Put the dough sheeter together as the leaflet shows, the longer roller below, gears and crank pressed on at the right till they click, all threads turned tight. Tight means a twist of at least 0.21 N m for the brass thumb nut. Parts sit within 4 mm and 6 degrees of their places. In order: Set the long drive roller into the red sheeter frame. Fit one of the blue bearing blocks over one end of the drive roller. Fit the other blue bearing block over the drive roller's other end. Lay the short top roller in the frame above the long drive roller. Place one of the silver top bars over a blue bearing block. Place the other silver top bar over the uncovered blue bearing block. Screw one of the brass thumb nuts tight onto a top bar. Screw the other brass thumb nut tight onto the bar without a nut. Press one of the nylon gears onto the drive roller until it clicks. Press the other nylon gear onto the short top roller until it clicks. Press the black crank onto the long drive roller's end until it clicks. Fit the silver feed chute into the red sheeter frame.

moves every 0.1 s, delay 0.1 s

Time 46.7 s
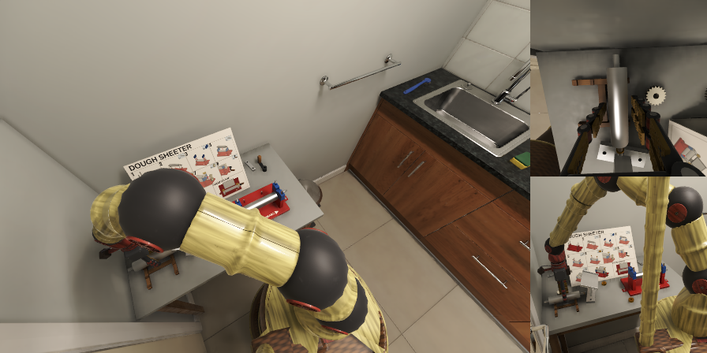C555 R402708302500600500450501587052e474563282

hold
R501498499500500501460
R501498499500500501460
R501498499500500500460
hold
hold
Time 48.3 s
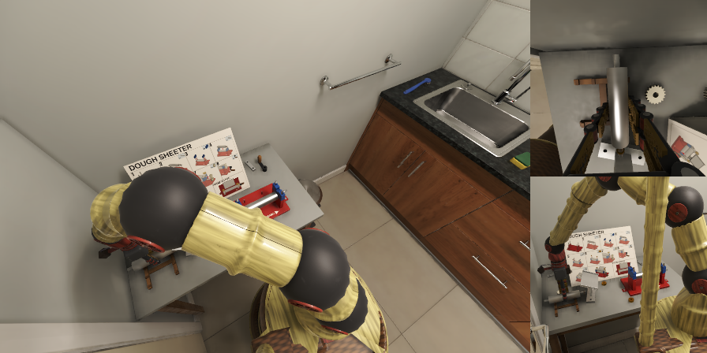C555 R403705302500600499450501587037e476561282

R517449507
R525449512
R534454516500500500500
R540459519
R544466521
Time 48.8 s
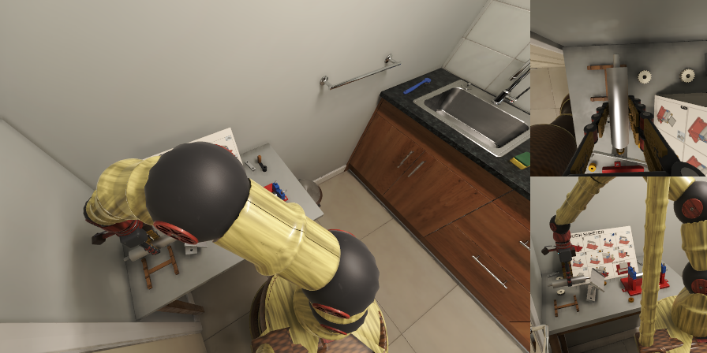C555 R414680308499600499450500587037e496545280

R546471523
R549476524501499499500
R551479525
R552482525
R552484526
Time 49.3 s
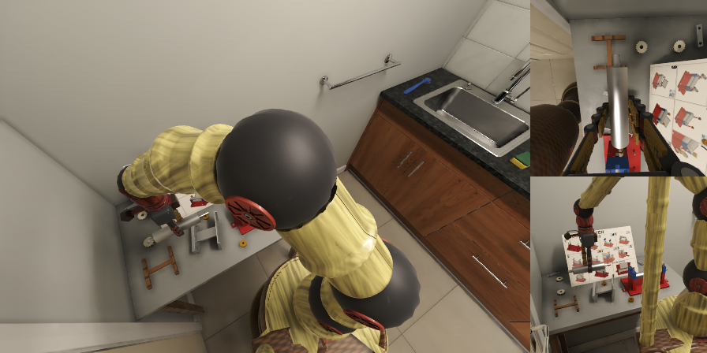C555 R437668320499600500450500586037e515536279

R552487526
R552489526
R553492526
R553493526
R553495527
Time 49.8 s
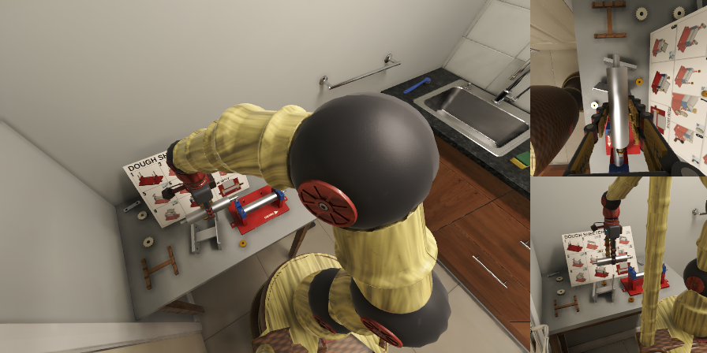C555 R460664332499600499450500586037e527532278

R553498527
R553501526
R553504526
R551511525
R547518523
